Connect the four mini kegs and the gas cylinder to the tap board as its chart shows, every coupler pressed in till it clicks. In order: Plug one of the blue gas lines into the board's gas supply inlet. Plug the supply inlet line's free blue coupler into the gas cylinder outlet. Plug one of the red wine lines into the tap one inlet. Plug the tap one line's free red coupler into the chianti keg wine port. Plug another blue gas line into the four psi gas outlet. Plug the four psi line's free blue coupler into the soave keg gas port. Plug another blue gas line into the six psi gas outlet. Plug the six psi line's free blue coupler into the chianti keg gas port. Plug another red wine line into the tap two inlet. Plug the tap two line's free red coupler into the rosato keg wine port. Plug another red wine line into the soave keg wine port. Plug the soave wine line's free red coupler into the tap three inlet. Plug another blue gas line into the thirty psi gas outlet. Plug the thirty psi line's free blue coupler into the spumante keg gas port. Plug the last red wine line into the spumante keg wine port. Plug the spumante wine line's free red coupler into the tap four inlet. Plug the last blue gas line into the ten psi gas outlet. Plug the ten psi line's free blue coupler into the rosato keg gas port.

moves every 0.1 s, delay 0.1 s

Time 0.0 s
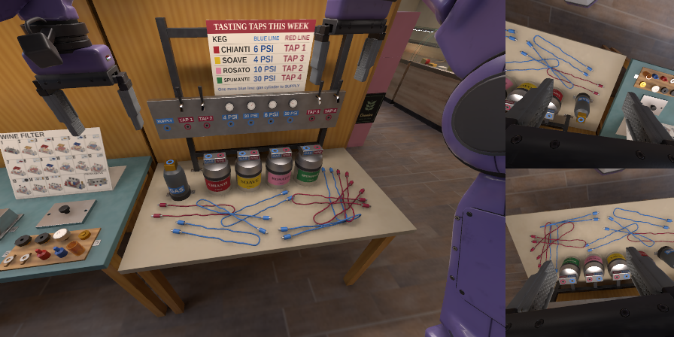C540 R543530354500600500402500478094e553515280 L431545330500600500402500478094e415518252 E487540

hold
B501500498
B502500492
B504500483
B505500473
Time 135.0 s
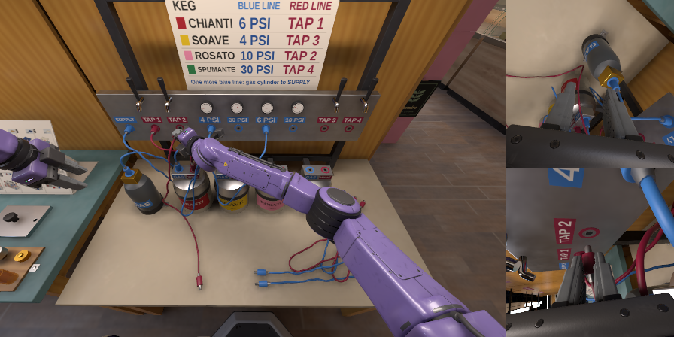C548 R433605382433524571534594500016e542593299 L381604331515594531464476590038e364570232 E501548

hold
R501502506
R501504512500499499500
R501503514
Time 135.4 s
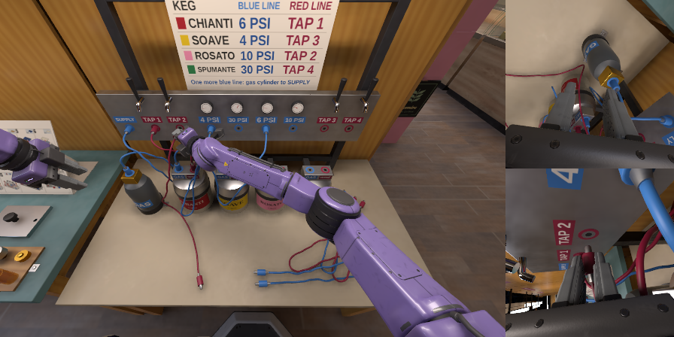C548 R433606383433524570534594500016e541593299 L381604331515594531464476590038e364570232 E501548

R501501511
R500500508
R501500507
R501500506
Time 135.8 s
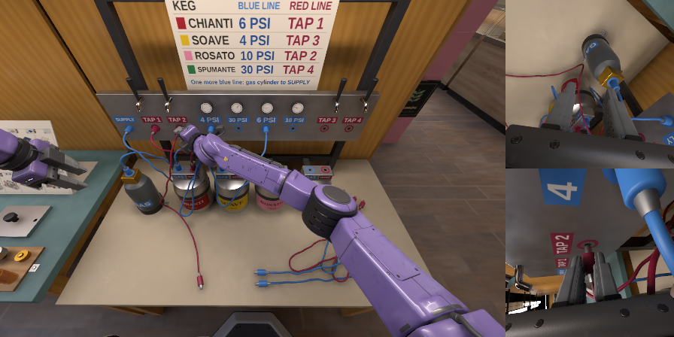C548 R433606387433525570535594500016e538591299 L381604331515594531464476590038e364570232 E501548

R500500506
hold
hold
hold
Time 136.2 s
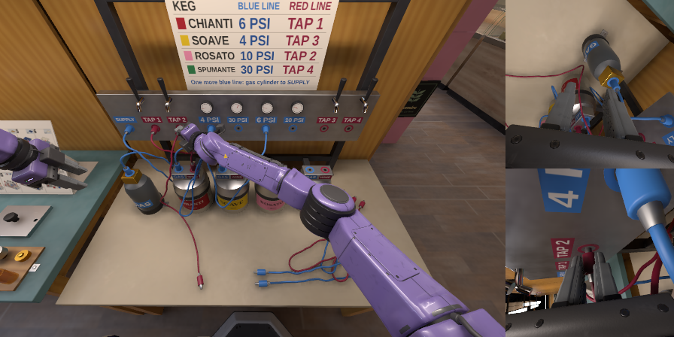C548 R433606388433525570535594500016e537590299 L381604331515594531464476590038e364570233 E501548

hold
R501501505
R502501507501501501500
R503502509
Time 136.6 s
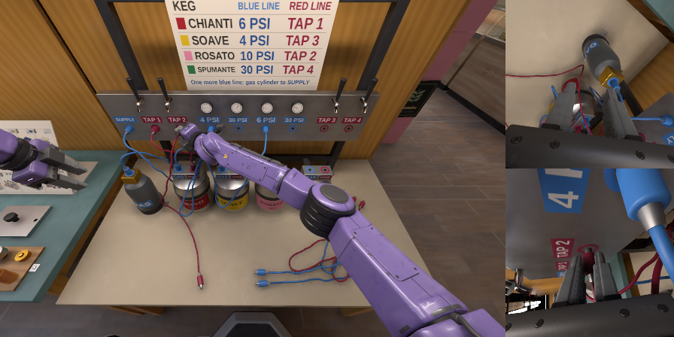C548 R433606388433525570535594500016e537590299 L381604331515594531464476590038e364570233 E501548

R504502510500502500500
R504502510500502500500
R505503512
R506503514501503500500
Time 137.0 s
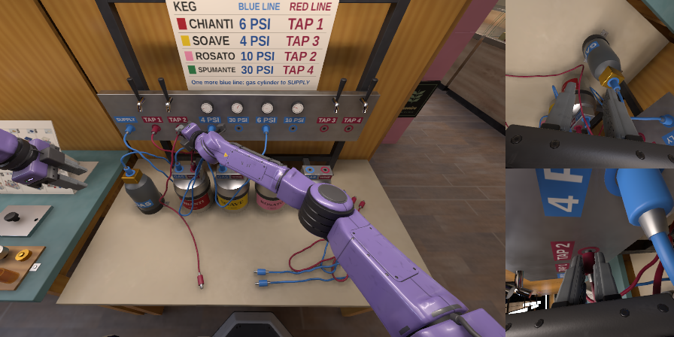C548 R434606390433525570534594500016e536589300 L381604331515594531464475590038e365570233 E501548

R507504515
R507504517500504500500
R508504518500504500500 L501501504499500500500
R508504518 L501502504
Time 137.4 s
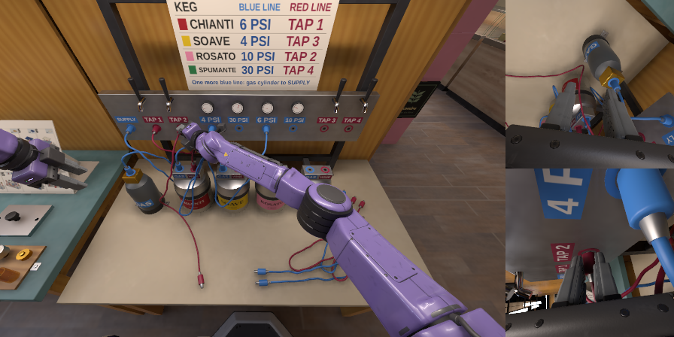C548 R434606392434525571534594499017e535589300 L381604331515594531464475590038e365570234 E501548

R508504514
R505503508500502500500
R502501503500500500500
R501501501
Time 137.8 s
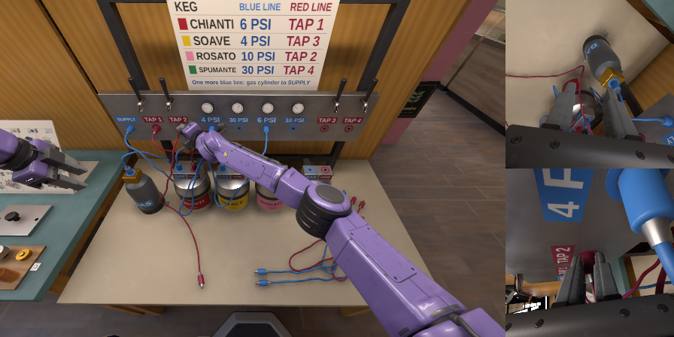C548 R434606391434525571534594500017e536589299 L381604331515594531464476590038e365570233 E501548

hold
R502501502500500500500
hold
R502501502 L500500500
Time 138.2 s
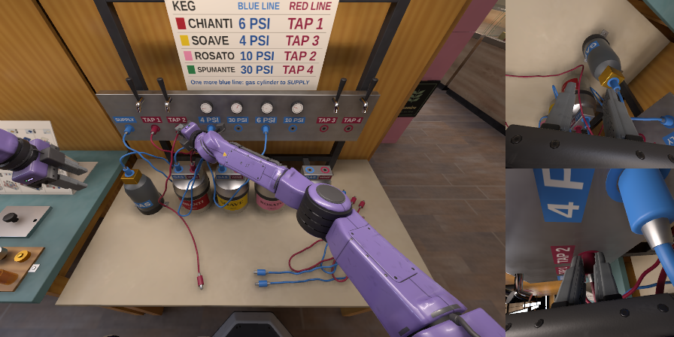C548 R433606390433525570534594500017e535589299 L381604331515594531464476590038e365570233 E501548

hold
R501500501
hold
hold
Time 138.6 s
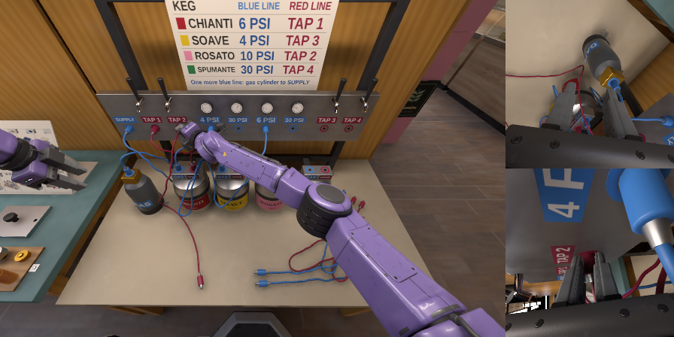C548 R433606390433525570535594500017e535589299 L381604331515594531464476590038e365570232 E501548

hold
hold
R500500500
hold
hold
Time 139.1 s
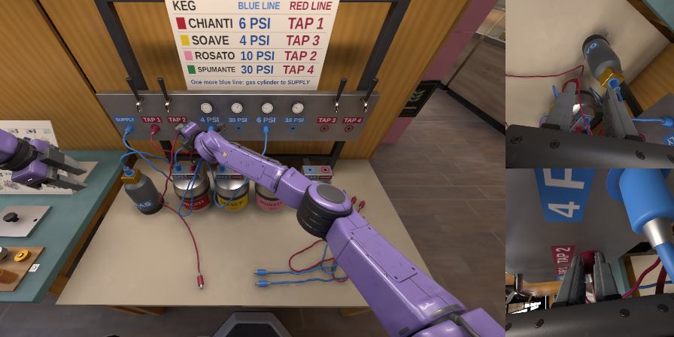C548 R433606390433525570535594500017e535589298 L381604331515594531464476590038e364570232 E501548

R500500500500500500521
hold
hold
hold
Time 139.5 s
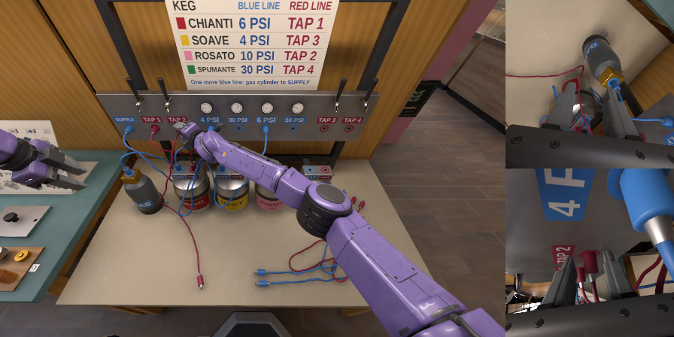C548 R433606390434525570535594499038e535589298 L381604331515594531464476590038e364570232 E501548

hold
R503500499 L502497499500502500500
R506498497 L504493496500504500500
R513495492 L508491493500510501500
R520491485501499500500 L512493489501517502500
R532485477503499497500 L517496486501526503500
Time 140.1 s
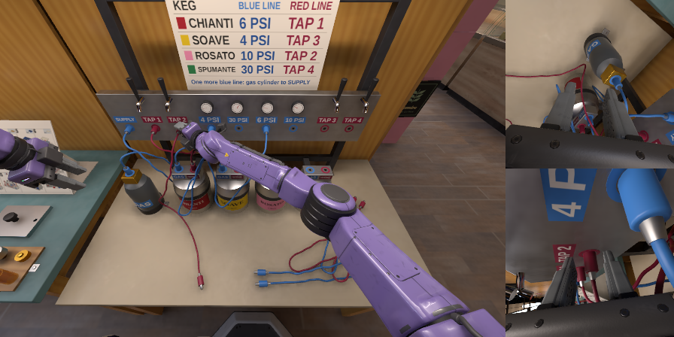C548 R435605389434525571535594499038e539590299 L382602329516594530469476592038e365569232 E501548

R544479471506498494500 L520499482502532503500
R553473467508497491500 L523501480502535503500
R557472466509496489500 L524504480503536502500
R559472467510496487500 L524506480503536502500
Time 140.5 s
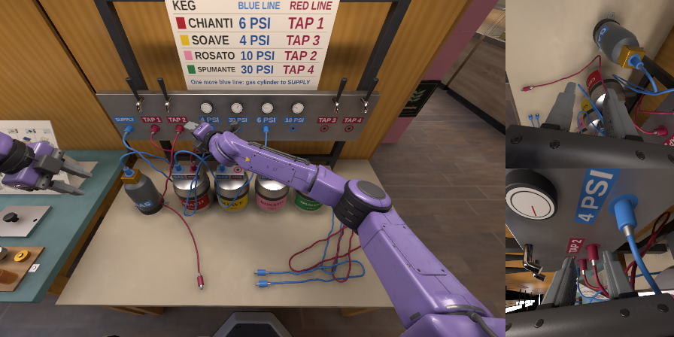C548 R449598379434525571540591505038e561590302 L388602324523594525505473596038e365569229 E501548

R561473470511496486500 L524508481504537502500
R562475472511496485500 L524509482504537502500e501496495
R563476473511495485500 L524511483504537502500
R564479474511495484500 L524512483505536501500
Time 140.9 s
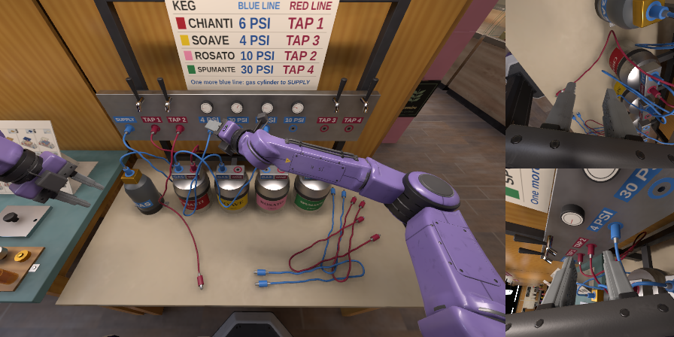C548 R474587367435526572556580521038e591578297 L398605316530594516553469579038e365568226 E501548

R566480475511495483500 L524512484505536501500
R566483476512495483500 L523512484506536500500
R567484477512495482500 L523513485506536500500
R567487478511495482500 L523515486507536500500
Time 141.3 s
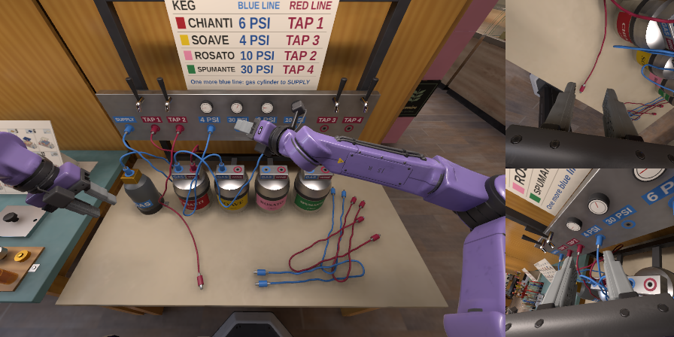C548 R495581359437529572568566533038e607570287 L406609311534594508580467551038e365568226 E501548

R568489479511495482500 L523515486507536500500
R566492480510494482500 L523516486507536500500
R562495482510495483500 L523516487507536499500
R557497485509495484500 L522517488507536499500
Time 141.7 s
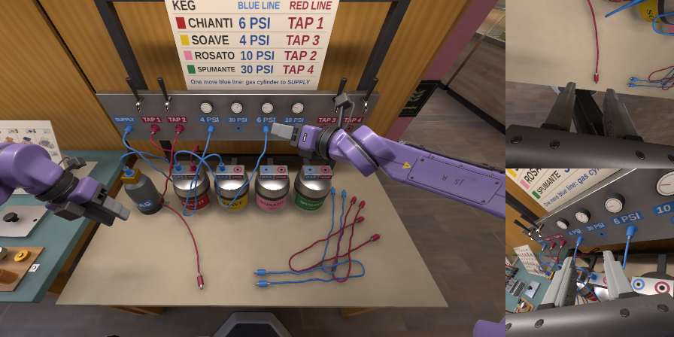C548 R519577351439532573578544546038e623565266 L414614306536593500593464507038e365569227 E501548

R552499487508495485500 L522518489507536498500
R550500488507495485500 L521518489507536498500
R550502488507495485500 L521518490507536498500
R551504488507495485500 L521519490507536497500
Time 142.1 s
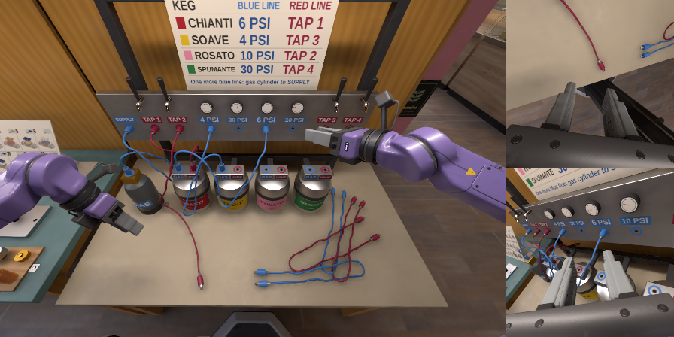C548 R539576346441536573581523554038e631568248 L422621301536593492585464462038e364570231 E501548

R553505489507495485500 L521519490507536497500
R555507489507495484500 L520520491507535497500
R557509489507495482500 L519520492507535496500
R560512488507495481500 L519521492507536496500
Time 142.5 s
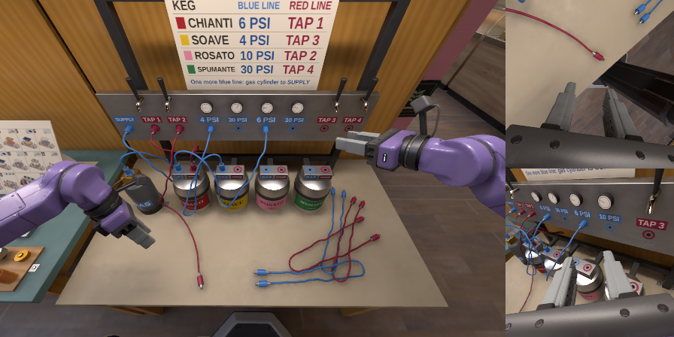C548 R558578342444540573580502560038e633575233 L430628298534593484558466426038e364573237 E501548

R563515488507494480500e496513465 L519521492507536495500
R566519489506494479500 L519521493507536495500
R568522489505493477500 L519521494507535495500e505514521
R568525489504494476500 L518522494507535495500e506516522
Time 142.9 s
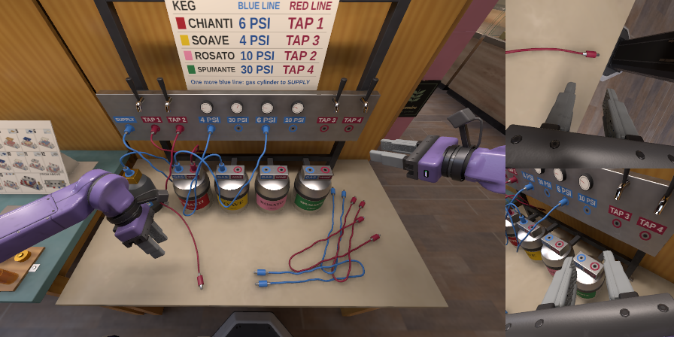C548 R583585337451548573572475565038e631581218 L437637295530593477511472405038e366578247 E501548

R567528489503494475500 L518523494506535495500e507517523
R562529490502494476500 L517523495506536494500e508518522
R554528491500494478500 L517523495505536494500
R542524494499496482500 L516524496505536493500
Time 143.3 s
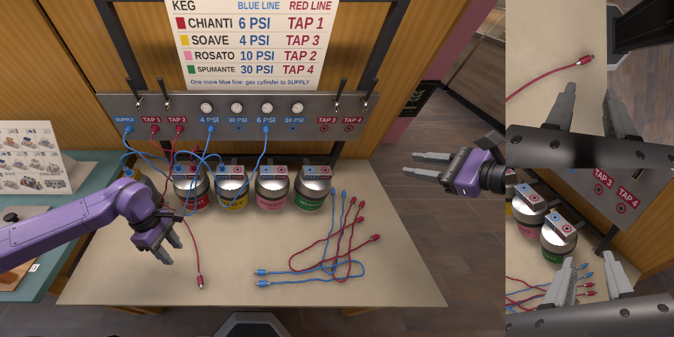C548 R606594333461558572556453568038e629583212 L444645293524593472466481408038e368585255 E501548

R531520496499497487500 L515524496505535493500
R519514497499498492500 L514525497505535493500
L513525496504535493500
R502502499500500498500 L512524497504534493500
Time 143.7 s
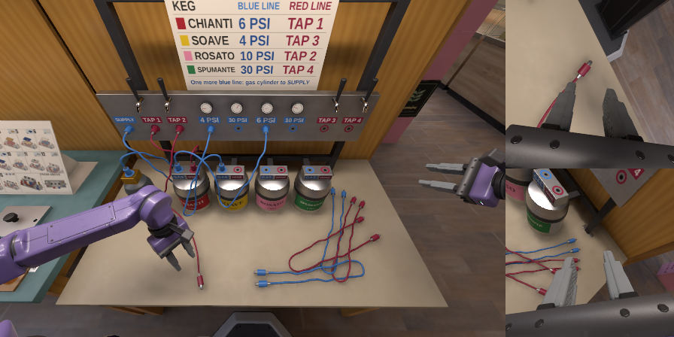C548 R617601331467564570545446571038e629583211 L449654291518593467428490431038e372590263 E501548

L509522497503530493500
L506519498502524494500
R500499500 L504517498501517496500
L502512499501511498500
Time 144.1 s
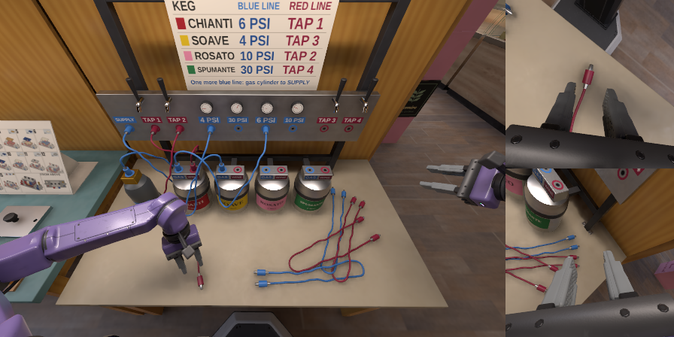C548 R617601331468564570545446571038e629583210 L453661290514592464409498458038e375593267 E501548

L501506499501505499500
hold
hold
hold
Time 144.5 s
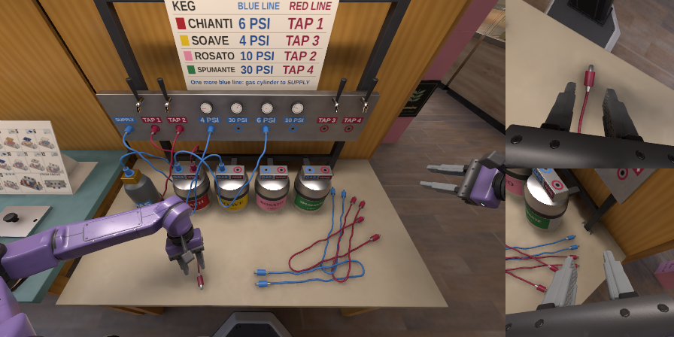C548 R617601331468564570545446571038e629583210 L453664290512593464405500468038e376594268 E501548

L501506498499500499500
L501514495498500499500
L503523492495499498500e504514499
L503528491492498497500
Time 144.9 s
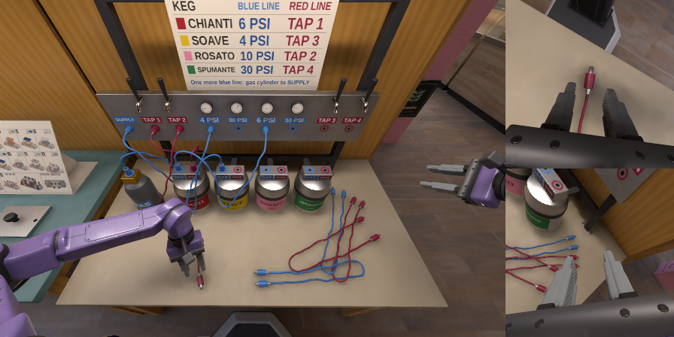C548 R617601331468564570545446571038e629583211 L453667289513592463405500468038e376594268 E501548

L503530492492498497500
L502527494495499498500
L501522496
L501516498
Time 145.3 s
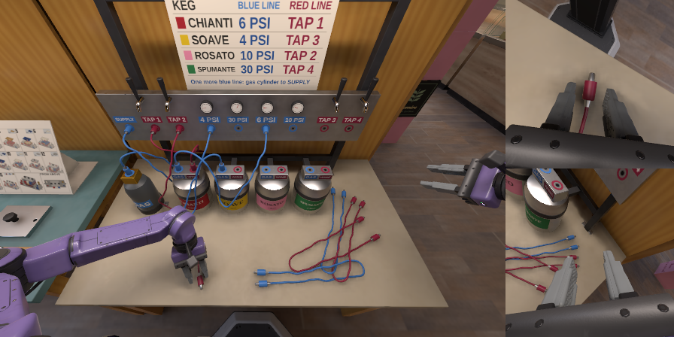C548 R617601331468564570545445571038e629583210 L455677286517588455406500466038e379600268 E501548

L500511499500500500500
L500508499
hold
hold
